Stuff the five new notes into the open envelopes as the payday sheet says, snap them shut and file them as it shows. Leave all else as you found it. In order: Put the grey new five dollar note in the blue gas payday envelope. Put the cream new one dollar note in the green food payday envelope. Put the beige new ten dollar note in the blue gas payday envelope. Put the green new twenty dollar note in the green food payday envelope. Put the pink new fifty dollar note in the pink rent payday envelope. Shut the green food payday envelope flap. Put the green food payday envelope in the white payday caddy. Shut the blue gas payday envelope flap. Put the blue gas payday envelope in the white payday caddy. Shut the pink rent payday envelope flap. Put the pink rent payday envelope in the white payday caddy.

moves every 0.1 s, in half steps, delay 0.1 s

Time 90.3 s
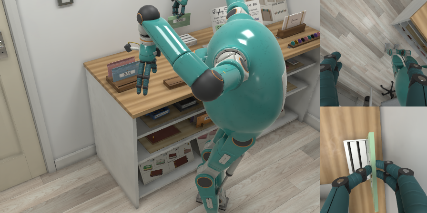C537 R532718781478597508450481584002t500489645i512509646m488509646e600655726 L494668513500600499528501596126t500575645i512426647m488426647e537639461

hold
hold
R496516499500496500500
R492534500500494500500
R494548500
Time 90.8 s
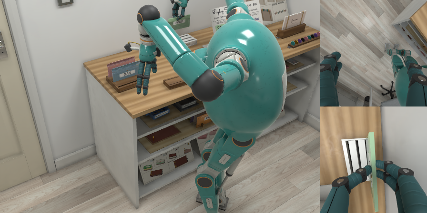C537 R532721782478597508448481583002t500489645i512509646m488509646e600656726 L494668512500600499528501596126t500575645i512426647m488426647e537639461

R498550501500498500500
R500548500
R500540500
R500524500
hold
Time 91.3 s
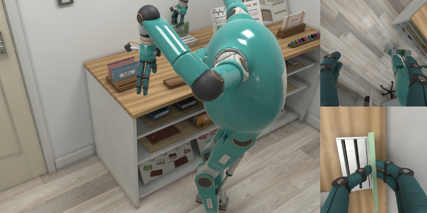C537 R531733782478597508447481583002t500489645i512509646m488509646e597662727 L494668512500600499528501596126t500575645i512426647m488426647e537639461

hold
hold
R501502497501500502500
R503506497505500503500
R505508496506500505500
R503508497
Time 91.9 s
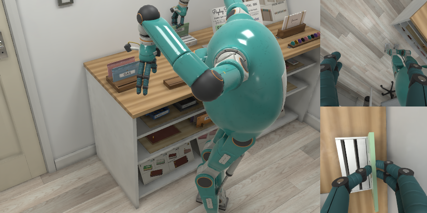C537 R531734781477597510447479582002t500489645i512509646m488509646e599661727 L494668512500600499528501596126t500575645i512426647m488426647e537639461

R499510498
R500512500
R500512500
R500510500
R500510500
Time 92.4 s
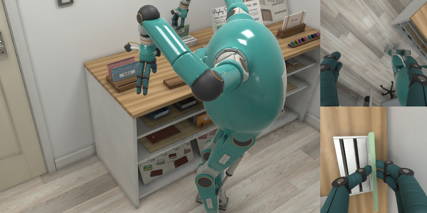C537 R532737781476596511448478582002t500489645i512509646m488509646e600661727 L494668512500600499528501596126t500575645i512426647m488426647e537639461

R500510500
R500510500
R500510500
R500510500
R500510500
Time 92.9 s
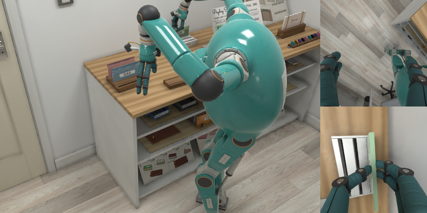C537 R531740781476596511448478582002t500489645i512509646m488509646e599663727 L494668512500600499528501596126t500575645i512426647m488426647e537639461

R500510500
R500512500
R500510500t500520489i500487494m500486494
hold
hold
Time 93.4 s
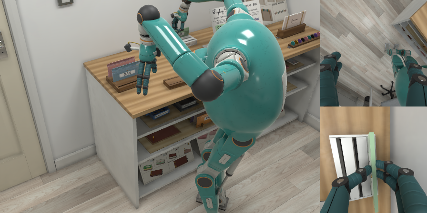C537 R531743781476596511448478582002t500489645i512509646m488509646e599664727 L494668512500600499528501596126t500575645i512426647m488426647e537639461

Rt500515493i500490496m500489496
Rt500505498i500497499m500496499
Rt500499500i500501500m500501500
Rt500498500i500502500m500502500
Rt500497500i500503500m500503500
Ri500503500m500503500
hold
Rt500499500m500503500
R500494500t500499500i500502500
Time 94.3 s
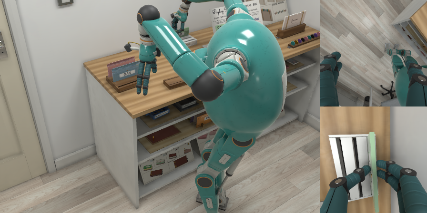C537 R532743781476596511448478582011t500485645i512513646m488513647e599664727 L494668512500600499528501596126t500575645i512426647m488426647e537639461

R500464500t500499500m500502500
R497430497t500501500i500500501m500500501
R485414480t500501500m500499500
R472420458m500499500
R456446434502500499500
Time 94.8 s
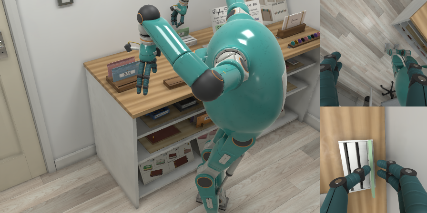C537 R529728778476596511448477582012t500485645i512514647m488514647e601658726 L494668512500600499528501596126t500575645i512426647m488426647e537639461

R444476417t500499500
R440494408501500502500
R437498407e485500500
R437500407501502502500e473506502
R437502407e465512503
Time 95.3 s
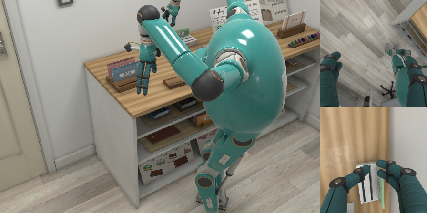C537 R514723755475596513448476582012t500485645i512514647m488514647e600654726 L494668512500600499528501596126t500575645i512426647m488426647e537639461

R439500406
R440502408501500502500
R437500407503500501500
R437500407
R437500407501500502500
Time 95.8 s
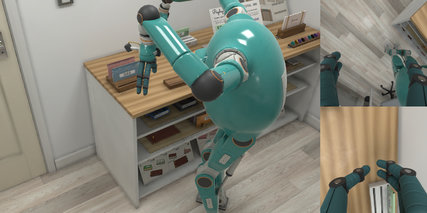C537 R497723729474596514449474582012t500485645i512514647m488514647e589660726 L494668512500600499528501596126t500575645i512426647m488426647e537639461

R440502408
R439502406503500501500
R440500408e419520475
R437500407e417516469
R438500408501502502500
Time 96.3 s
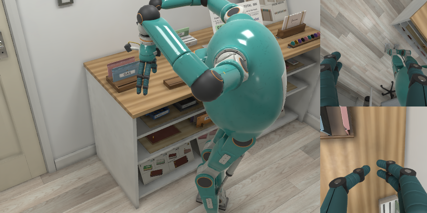C537 R481723704474595516450472582012t500485645i512514647m488514647e569667722 L494668512500600499528501596126t500575645i512426647m488426647e537639461

R440502408
R440500408503500501500
R437500407503500501500
R438500408
R440500408501500502500e426502431
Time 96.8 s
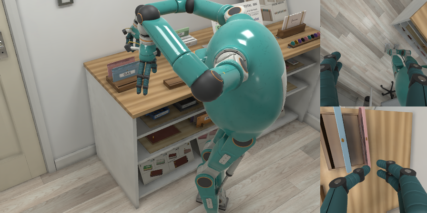C537 R464723679473595517451471582012t500484645i512514647m488514647e546672709 L494668512500600499528501596126t500575645i512426647m488426647e537639461

R444504415e436498430
R460518439501500502500e457508449
R480534469
R493528490
R497506499501500502500
